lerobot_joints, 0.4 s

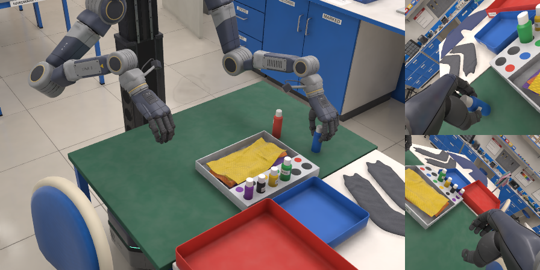R joints 84 49 -90 121 40 -69 19, 445 -242 178, 10 2 -99, 97 20 10, 43, tips 15 18 124, 21 76 126, 4 75 126, -13 76 122, -27 78 109. L joints 10 31 0 71 11 -65 -17, 620 264 64, 3 0 -100, -100 9 -3, 25, tips 15 -26 124, 21 -66 125, 4 -65 125, -13 -60 121, -28 -62 109. Torso joints 635. Base. Camera 1423 -799 958, -66 48 -57, 58 81 0
{"right_j1.pos": 84.4, "right_j2.pos": 49.5, "right_j3.pos": -90.1, "right_j4.pos": 121.4, "right_j5.pos": 40.1, "right_j6.pos": -68.8, "right_j7.pos": 19.0, "right_grip.pos": 44, "right_thumb_x.pos": 14.9, "right_thumb_y.pos": 17.9, "right_thumb_z.pos": 124.5, "right_index_x.pos": 20.9, "right_index_y.pos": 75.8, "right_index_z.pos": 126.0, "right_middle_x.pos": 3.5, "right_middle_y.pos": 75.5, "right_middle_z.pos": 125.7, "right_ring_x.pos": -12.9, "right_ring_y.pos": 75.9, "right_ring_z.pos": 121.9, "right_little_x.pos": -27.4, "right_little_y.pos": 78.2, "right_little_z.pos": 108.9, "left_j1.pos": 10.5, "left_j2.pos": 31.2, "left_j3.pos": 0.5, "left_j4.pos": 70.5, "left_j5.pos": 10.9, "left_j6.pos": -64.5, "left_j7.pos": -17.4, "left_grip.pos": 26, "left_thumb_x.pos": 14.8, "left_thumb_y.pos": -25.7, "left_thumb_z.pos": 124.0, "left_index_x.pos": 21.1, "left_index_y.pos": -65.9, "left_index_z.pos": 125.5, "left_middle_x.pos": 3.7, "left_middle_y.pos": -65.4, "left_middle_z.pos": 125.2, "left_ring_x.pos": -12.8, "left_ring_y.pos": -60.0, "left_ring_z.pos": 121.4, "left_little_x.pos": -27.8, "left_little_y.pos": -61.8, "left_little_z.pos": 109.3, "t1.pos": 635.4, "forward.pos": 0.0, "left.pos": 0.0, "turn_left.pos": 0.0}

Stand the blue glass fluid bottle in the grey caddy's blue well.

{"right_j1.pos": 84.4, "right_j2.pos": 49.5, "right_j3.pos": -90.1, "right_j4.pos": 121.3, "right_j5.pos": 40.1, "right_j6.pos": -68.7, "right_j7.pos": 18.9, "right_grip.pos": 45, "right_thumb_x.pos": 15.0, "right_thumb_y.pos": 18.0, "right_thumb_z.pos": 124.5, "right_index_x.pos": 20.8, "right_index_y.pos": 75.8, "right_index_z.pos": 126.0, "right_middle_x.pos": 3.6, "right_middle_y.pos": 74.7, "right_middle_z.pos": 125.6, "right_ring_x.pos": -12.9, "right_ring_y.pos": 75.9, "right_ring_z.pos": 121.9, "right_little_x.pos": -27.2, "right_little_y.pos": 78.1, "right_little_z.pos": 108.7, "left_j1.pos": 9.8, "left_j2.pos": 33.6, "left_j3.pos": 0.2, "left_j4.pos": 73.9, "left_j5.pos": 9.9, "left_j6.pos": -70.1, "left_j7.pos": -15.2, "left_grip.pos": 11, "left_thumb_x.pos": 15.9, "left_thumb_y.pos": -37.7, "left_thumb_z.pos": 121.4, "left_index_x.pos": 20.8, "left_index_y.pos": -58.0, "left_index_z.pos": 123.5, "left_middle_x.pos": 3.9, "left_middle_y.pos": -61.7, "left_middle_z.pos": 124.0, "left_ring_x.pos": -12.8, "left_ring_y.pos": -59.9, "left_ring_z.pos": 121.4, "left_little_x.pos": -27.8, "left_little_y.pos": -61.8, "left_little_z.pos": 109.3, "t1.pos": 635.4, "forward.pos": -0.1, "left.pos": 0.0, "turn_left.pos": 0.0}
